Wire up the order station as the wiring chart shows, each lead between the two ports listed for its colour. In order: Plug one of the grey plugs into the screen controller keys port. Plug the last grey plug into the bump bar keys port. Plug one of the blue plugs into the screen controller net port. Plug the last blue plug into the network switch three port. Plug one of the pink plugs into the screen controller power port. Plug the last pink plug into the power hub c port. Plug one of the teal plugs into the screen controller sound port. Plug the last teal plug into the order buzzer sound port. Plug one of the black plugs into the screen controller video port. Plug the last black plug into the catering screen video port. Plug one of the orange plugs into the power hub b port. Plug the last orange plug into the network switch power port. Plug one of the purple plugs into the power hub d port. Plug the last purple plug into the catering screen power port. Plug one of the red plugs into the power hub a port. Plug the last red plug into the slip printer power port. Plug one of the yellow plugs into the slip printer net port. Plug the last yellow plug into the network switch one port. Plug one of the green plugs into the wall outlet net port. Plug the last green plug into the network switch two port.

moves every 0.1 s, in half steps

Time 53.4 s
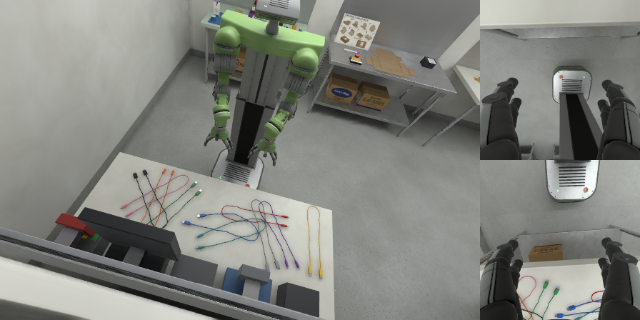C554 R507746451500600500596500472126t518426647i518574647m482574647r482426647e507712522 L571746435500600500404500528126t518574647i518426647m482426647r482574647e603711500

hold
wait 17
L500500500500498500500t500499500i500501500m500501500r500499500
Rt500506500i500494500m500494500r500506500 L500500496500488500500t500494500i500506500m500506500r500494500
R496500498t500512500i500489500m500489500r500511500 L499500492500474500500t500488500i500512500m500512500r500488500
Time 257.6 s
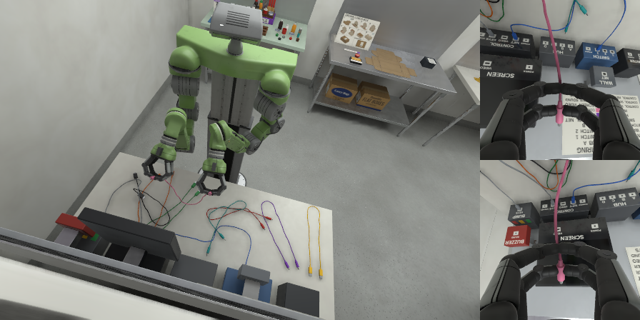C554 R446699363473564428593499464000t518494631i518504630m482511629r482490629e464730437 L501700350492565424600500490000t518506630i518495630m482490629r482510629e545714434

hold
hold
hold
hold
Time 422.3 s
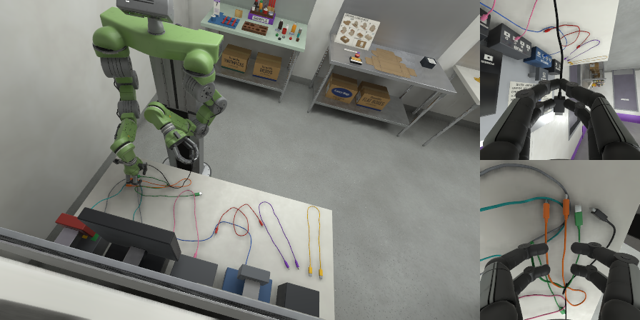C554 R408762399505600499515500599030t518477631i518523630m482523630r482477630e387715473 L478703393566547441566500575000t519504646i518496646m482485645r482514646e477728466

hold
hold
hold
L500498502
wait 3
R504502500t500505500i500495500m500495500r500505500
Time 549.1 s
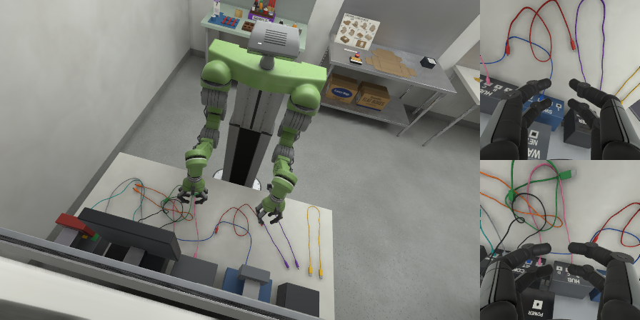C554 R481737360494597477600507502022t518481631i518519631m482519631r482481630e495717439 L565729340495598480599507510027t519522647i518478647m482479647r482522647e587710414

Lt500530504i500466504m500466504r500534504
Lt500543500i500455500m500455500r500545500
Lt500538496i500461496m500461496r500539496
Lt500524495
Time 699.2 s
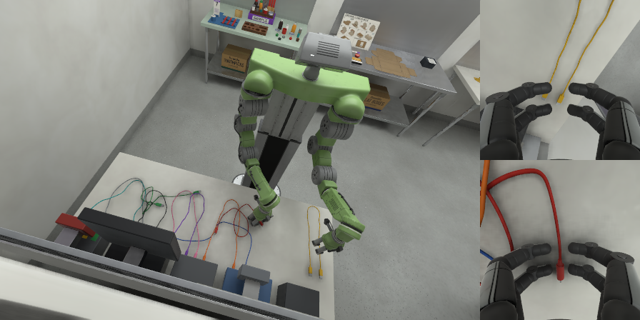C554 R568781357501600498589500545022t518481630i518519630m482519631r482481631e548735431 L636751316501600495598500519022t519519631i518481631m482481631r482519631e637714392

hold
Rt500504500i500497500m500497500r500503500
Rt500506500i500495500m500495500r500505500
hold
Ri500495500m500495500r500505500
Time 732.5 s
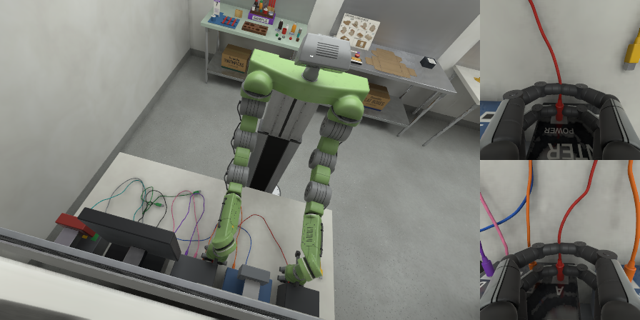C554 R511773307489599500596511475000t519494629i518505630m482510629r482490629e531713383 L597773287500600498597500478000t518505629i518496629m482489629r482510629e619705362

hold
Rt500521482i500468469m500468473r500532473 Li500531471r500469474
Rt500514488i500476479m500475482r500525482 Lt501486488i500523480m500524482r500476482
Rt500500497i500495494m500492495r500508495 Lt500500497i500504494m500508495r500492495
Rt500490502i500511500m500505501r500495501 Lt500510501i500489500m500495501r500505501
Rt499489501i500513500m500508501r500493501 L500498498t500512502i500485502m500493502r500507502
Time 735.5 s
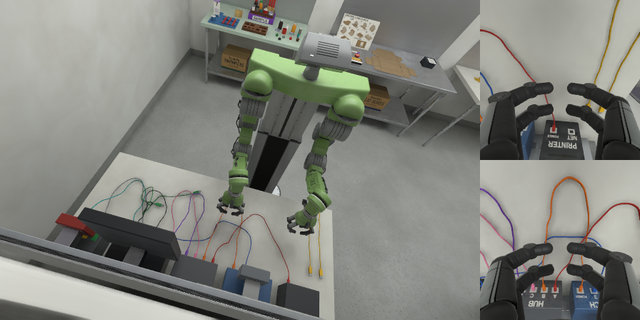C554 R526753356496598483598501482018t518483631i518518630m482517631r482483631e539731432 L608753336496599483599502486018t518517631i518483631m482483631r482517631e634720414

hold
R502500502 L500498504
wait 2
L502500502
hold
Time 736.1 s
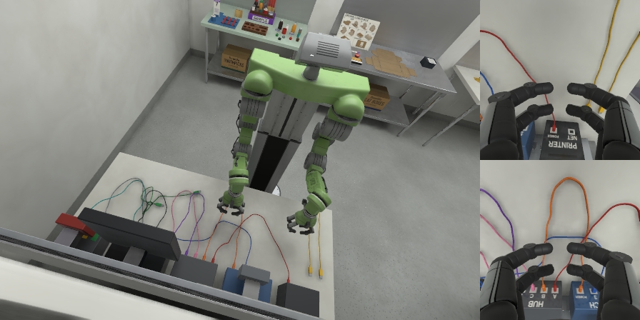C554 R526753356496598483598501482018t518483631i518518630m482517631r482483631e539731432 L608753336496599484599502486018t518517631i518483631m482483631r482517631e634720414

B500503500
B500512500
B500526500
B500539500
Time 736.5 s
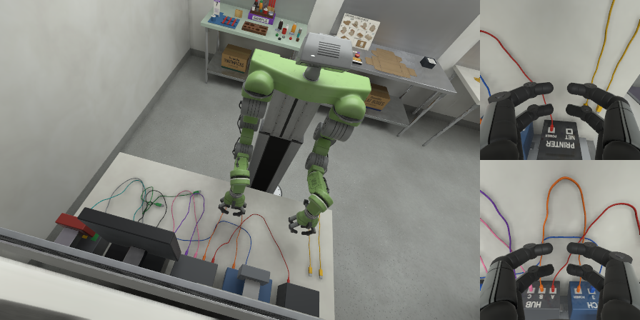C554 R529753355497599483598500482018t518483631i518517630m482517631r482483631e544731431 L611752335497599483599501486018t518517631i518483631m482483631r482517631e638720413

B500549500
B499556500
B499558500
B500555500
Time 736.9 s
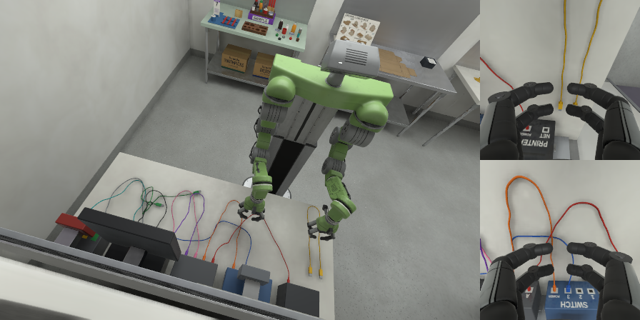C554 R553753350496598483598501482018t518483631i518517630m482517631r482483631e566731426 L636753330496599484599502486018t518517631i518483631m482483631r482517631e660720408

R494500503 B500549500
B500541500
B500529500
B500515500
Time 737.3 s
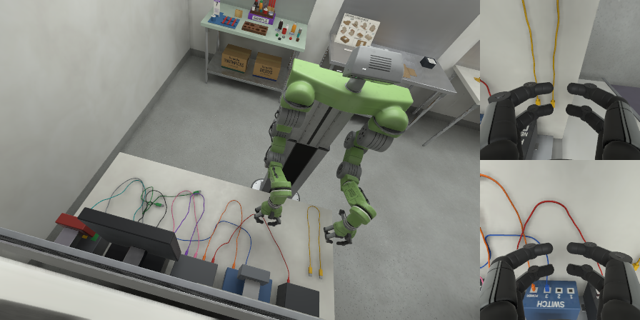C554 R571753345495599483598502482018t518483631i518517630m482517631r482483631e583731421 L653753325496599484599502486018t518517631i518483631m482483631r482517631e678720404

hold
L491496505
hold
hold
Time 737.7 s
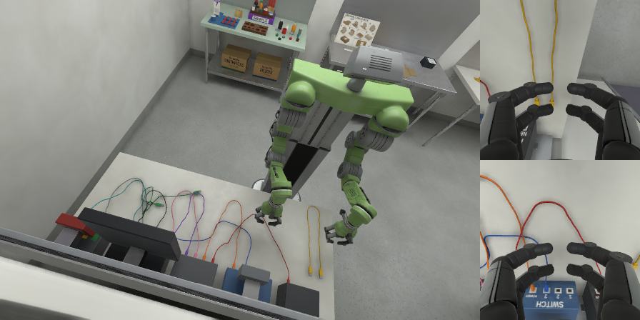C554 R570753346496598483598501482018t518483631i518517630m482517631r482483631e584731421 L652752326496599483599501486018t518517631i518483631m482483631r482517631e679720404

hold
hold
hold
hold
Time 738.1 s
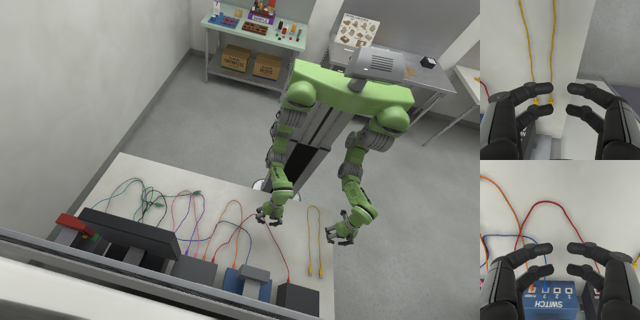C554 R571753345496599483598501482018t518483631i518517630m482517631r482483631e584731421 L654753325496599484599502486018t518517631i518483631m482483631r482517631e679720404

hold
hold
R507502495t500496500i500503500m500503500r500497500 L495506487502500500500t500503500i500497500m500497500r500503500
R514504485502498500500 L485516470504500498500
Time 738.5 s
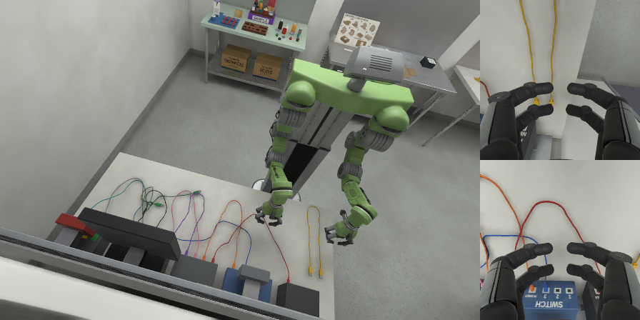C554 R571753345496598483598501482019t518482631i518518631m482518631r482482631e584731421 L653753325496599484599502486019t518518631i518482631m482482631r482518631e678720402

R521510470 L472528443506500499500r500503500
R529514457502496500500e504494464 L458540421508500497500
R534518449504494498500e506484462 L452548406508498497500
R538518448504494498500e508480461 L452552406508498497500
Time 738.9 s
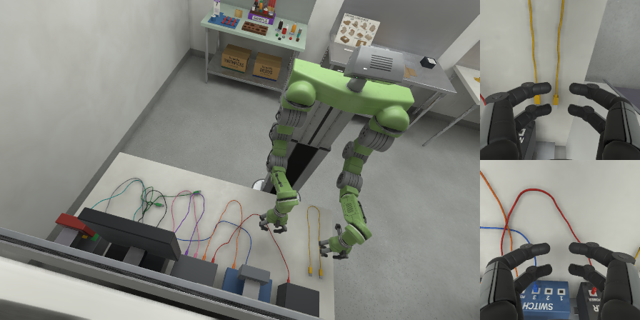C554 R577756337496599486599502485025t518479631i518520631m482520631r482480631e585730414 L645761309499600491599500486024t518520631i518480631m482480631r482520631e672719385

R538518450502496500500 L463554432506500499500
R535514456502496500500 L478554461
R526510469 L493544487
R518504482 L500526500
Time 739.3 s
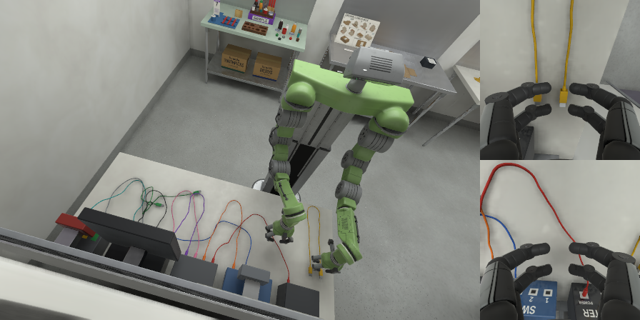C554 R584760327497599489599502488025t518479631i518520631m482520631r482480631e587728405 L640773299500600495599500486024t518520631i518480631m482480631r482520631e667719374

R509500493498498500500 L502510504
hold
hold
L500500500
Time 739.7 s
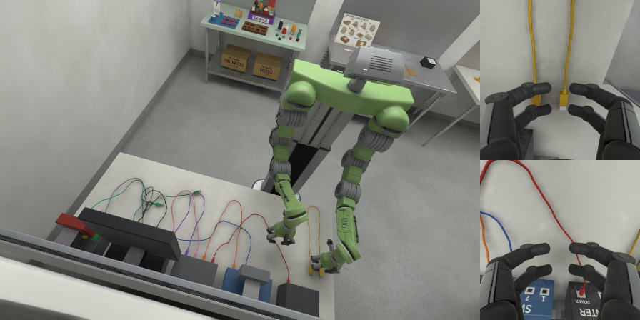C554 R585760326497599488599502488025t518479631i518520631m482520631r482480631e587728404 L640774299499600494599500486024t518520631i518480631m482480631r482520631e667721375

R500500502
hold
R500500502
L502498500
hold
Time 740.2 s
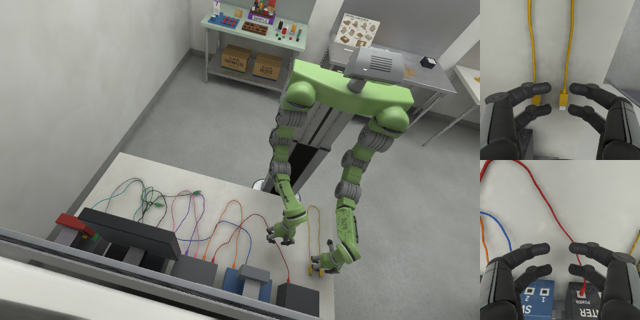C554 R585760326497599488599502488025t518479631i518520631m482520631r482480631e587728404 L640774299499600494599500486024t518520631i518480631m482480631r482520631e667721375

hold
hold
L506506505500502500500
L509516505500504500500
L511524505500506500500
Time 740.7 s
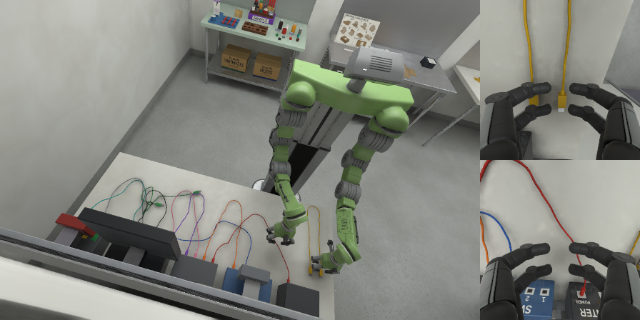C554 R585760326497599488599502488025t518479631i518520631m482520631r482480631e587728404 L641776299499600494599500485024t518520631i518480631m482480631r482520631e668721375

L508528505
L504524504500502500500
L502516502
hold
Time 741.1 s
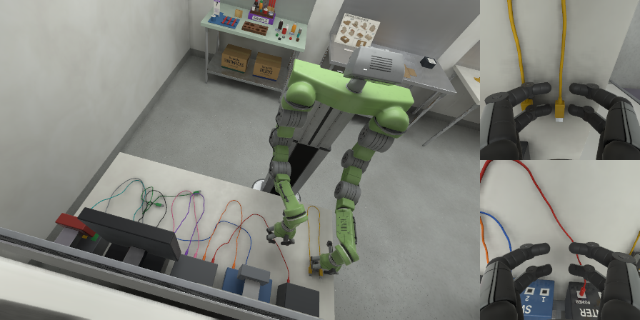C554 R585760326497599488599502488025t518479631i518520631m482520631r482480631e587728404 L642780299499600494599500483024t518520631i518480631m482481630r482520631e669723376

hold
L500502502m500499501
Lt500501500
hold
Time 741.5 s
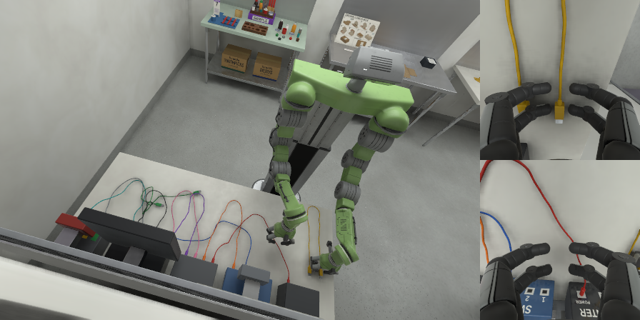C554 R585760326497599488599502488025t518479631i518520631m482520631r482480631e587728404 L642781299499600494599500483024t518520630i518480630m482480631r482520631e668723376

Li500499500
Lt500497501i500502501m500503500r500497500
Lt500495501i500504501m500505500r500495500
Lm500505500r500495500
Lt500497500i500505500m500505500r500495500
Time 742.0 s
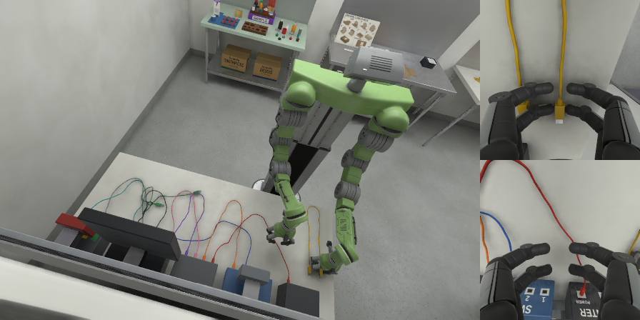C554 R585760326497599488599502488025t518479631i518520631m482520631r482480631e587728404 L642781299499600494599500483016t518516631i518484631m482484631r482516631e668723376

Lt500497500i500505500m500505500r500495500
Li500505500m500505500r500495500
Lt500497500i500505500m500500499r500500499
Lt500497500i500505500m500500499r500500499
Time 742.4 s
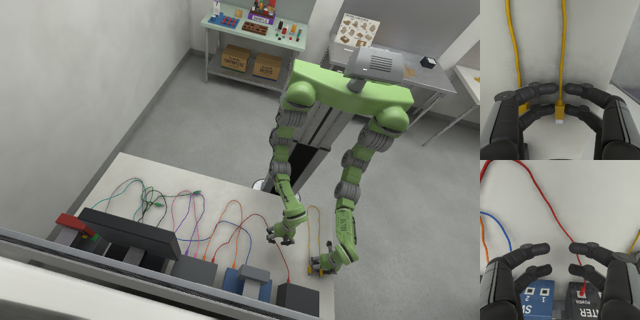C554 R585760326497599488599502488025t518479631i518520631m482520631r482480631e587728404 L642781299499600494599500483007t518512630i518489630m482486631r482514631e668723376

Lt500496500i500505500
Li500505500
Lt500497501i500505501
Lt500496500i500505500
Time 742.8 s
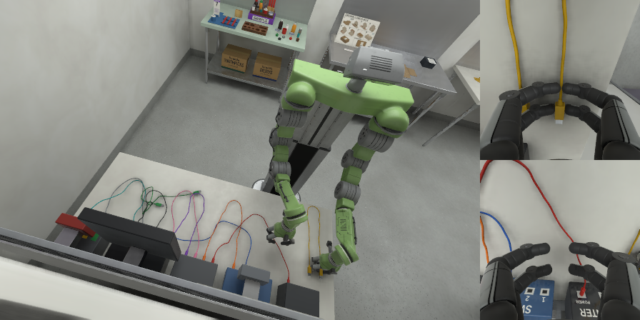C554 R585760326497599488599502488025t518479631i518520631m482520631r482480631e587728404 L642781299499600494599500483000t518510631i518493631m482485631r482515631e668723376

Li500505500
Lt500500499i500502499
Lt500491493i500515489m500515491r500485491
Lt500482486i500527477m500527480r500473480
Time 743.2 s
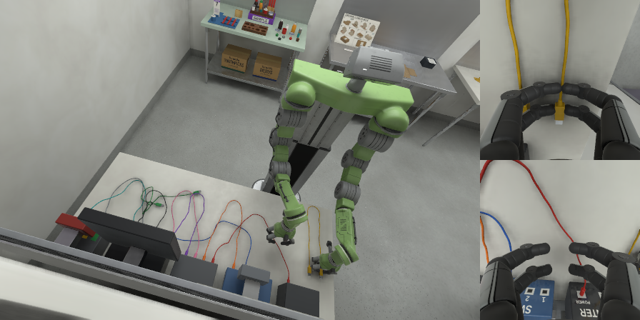C554 R585760326497599488599502488025t518479631i518520631m482520631r482480631e587728404 L642781299499600494599500483000t518509630i518495630m482487630r482513630e668723376

Lt500477480i500533467m500533471r500467471
L502492502i500531469r500467472
L502480502t500480483i500530471m500533472
L506464503
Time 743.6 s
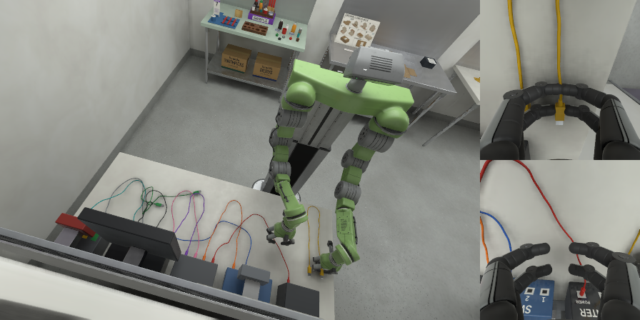C554 R585760326497599488599502488025t518479631i518520631m482520631r482480631e587728404 L642779299499600494599500483000t518506628i518497628m482487629r482514630e669723376

R504500500 L516454504
R517502494 L547454507498500500500
R534504484502500498500 L581460511496500502500
R562506465 L599464513496500502500
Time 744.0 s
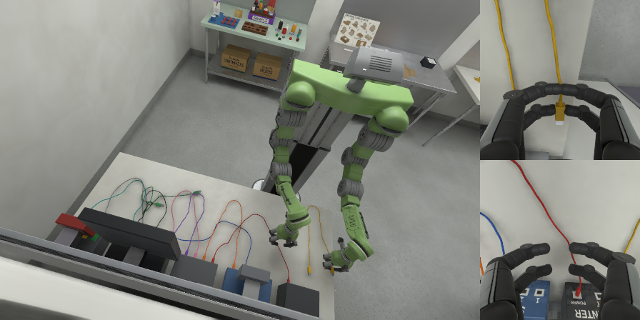C554 R590761323498599489599501488025t518479631i518520631m482520631r482480631e588728402 L654770301498600491599500483000t518506628i518497629m482487630r482514630e673722379

R588510449504500498500 L603466513496500502500e540490525
R605514441 L597470513
R612516438502500498500 L585474512498500500500
R612516436502500498500 L563480509498500500500
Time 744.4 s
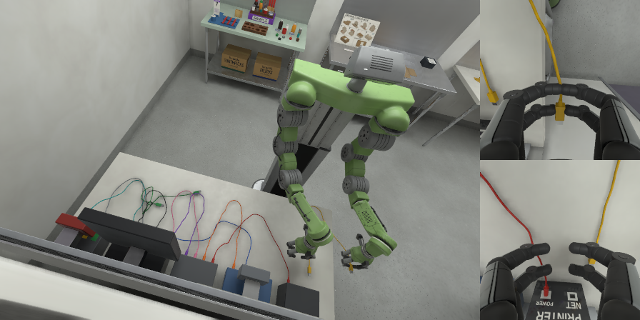C554 R612765310498600493599501488025t518479631i518520631m482520631r482480631e597723390 L673764303497599489598501483000t518506629i518497629m482487630r482514630e680720385

R607516440502500496500 L540486506498500500500
R582528455 L518492504
R551540472
R523538489498500498500
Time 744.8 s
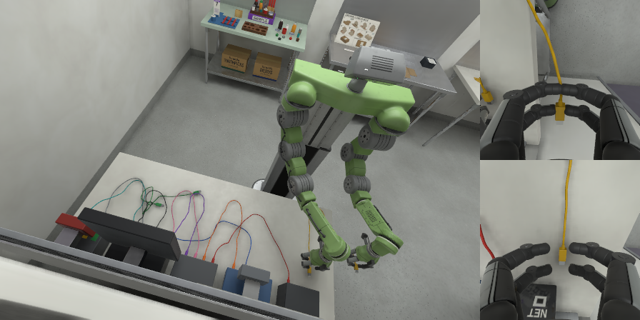C554 R627772301498600494599501488025t518479631i518520631m482520631r482480631e606716379 L677763303497599488599501483000t518506629i518497629m482488630r482514630e682720386

R506526499
R498514504
hold
hold
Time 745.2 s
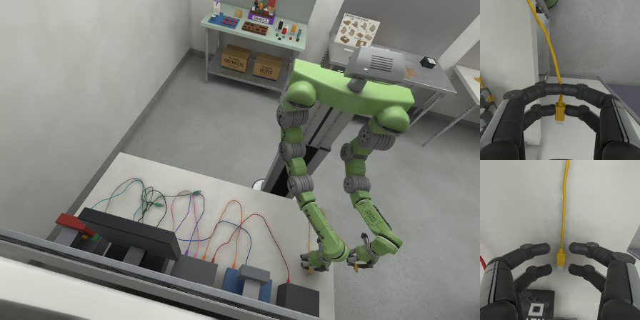C554 R627774301499600494599500488025t518479631i518520631m482520631r482480631e606717379 L677763303497599488599501483000t518506629i518497629m482488630r482514630e682720386

hold
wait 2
L496498504
R498496504
hold
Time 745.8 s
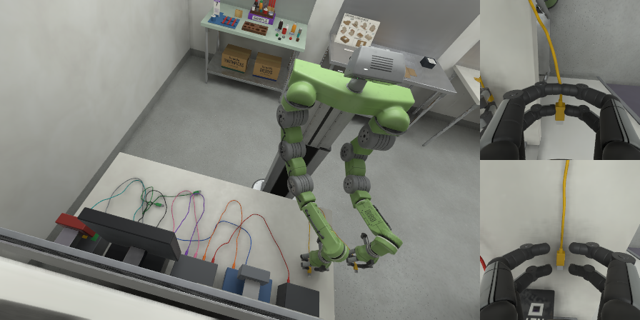C554 R627774301499600494599500488025t518479631i518520631m482520631r482480631e606717379 L677763303497599488599501483000t518506629i518497629m482488630r482514630e682720386

R498498502
hold
R498500504500502500500
R501506506500506500500
R503516508500510500500
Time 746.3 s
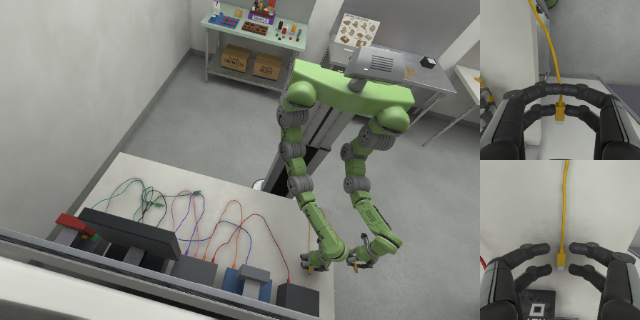C554 R627775301499600494599500486025t518479631i518520631m482520631r482480631e606717379 L677763303497599488599501483000t518506629i518497629m482488630r482514630e682720386

R503524508500510500500
R501526506500508500500
R500522504
R500514502
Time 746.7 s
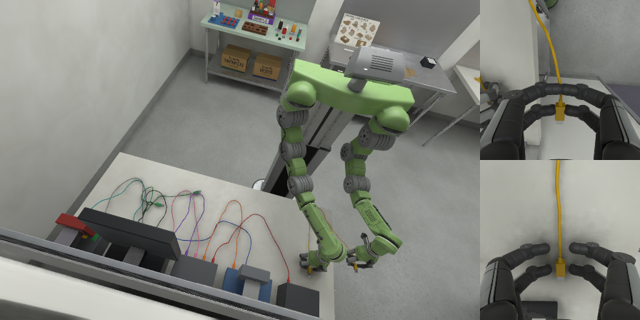C554 R628780302499600494598500481025t518479631i518520631m482520631r482480631e606718380 L677763303497599488599501483000t518506629i518497629m482488630r482514630e682720386

R498506502
hold
hold
Rt500507500i500495500m500495500r500505500
hold
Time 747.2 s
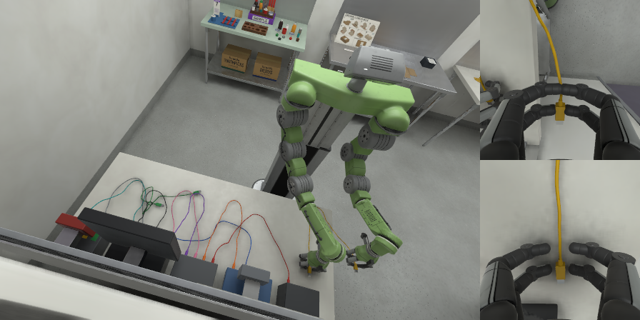C554 R628781302499600494598500481023t518481631i518520630m482519631r482480631e606718380 L677763303497599488599501483000t518506629i518497629m482488630r482514630e682720386

Rm500495500r500505500
Rt500503500i500495500m500495500r500506499
Ri500495500m500495500r500506499 Lr500466471
Rt500502500m500498500r500502500
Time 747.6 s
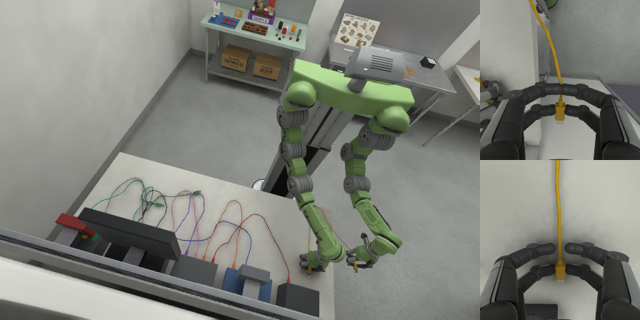C554 R628781302499600494598500481010t518487630i518513630m482514631r482486631e606719380 L677763303497599488599501483000t518506629i518497629m482488630r482514630e682720386

Rt500503500i500495500m500500499r500500499
Rt500503500i500495500r500500499
Rt500504500i500495500
Ri500495500
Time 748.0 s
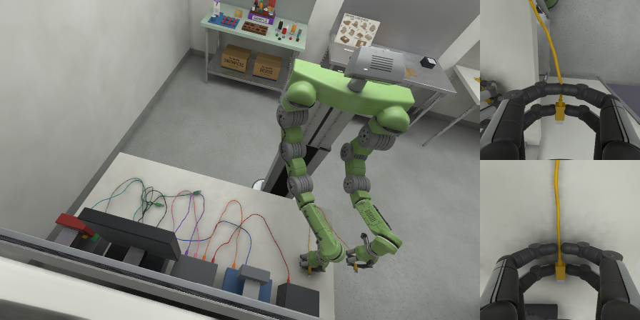C554 R628781302499600494598500481002t518490630i518508630m482515631r482486631e606719380 L677763303497599488599501483000t518506629i518497629m482488630r482514630e682720386

Rt500504500i500495500
Ri500495500
Rt500504500i500494500
Rt500508493i500486490m500486492r500514492
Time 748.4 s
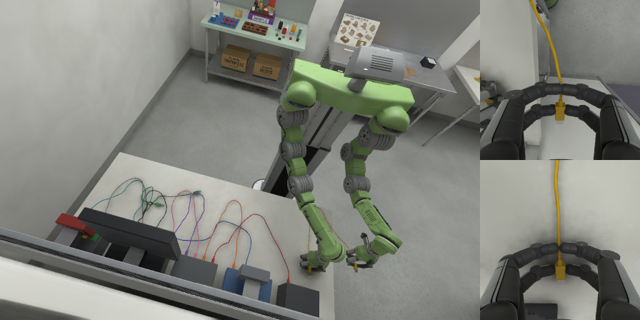C554 R628781302499600494598500481000t518492632i518507632m482515631r482486631e606718380 L677763304497599488599501483000t518506629i518497629m482488630r482514630e682720386

Rt500517486i500474478m500474482r500527481
Rt500524478i500467465m500467471r500534471
R500494502t500522480i500468468m500467472 L495494506
R500484504t500520483i500471472r500533472 L489490511496502500500
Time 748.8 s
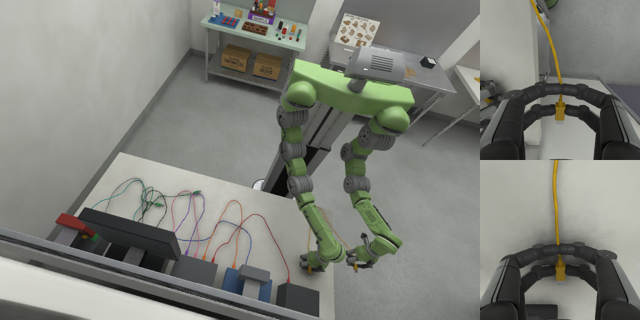C554 R628781302499600494598500481000t518495629i518503628m482513629r482487630e606718380 L676763304497599489599501483000t518506629i518497629m482488630r482514630e682720386

R495466509498502500500t501520483m500467473 L477482522494504501500
R486446519496502500500 L464472534490504501500
R467434541492502501500m500467472 L451458541486506502500
R446430566488502503500 L447442544482508502500
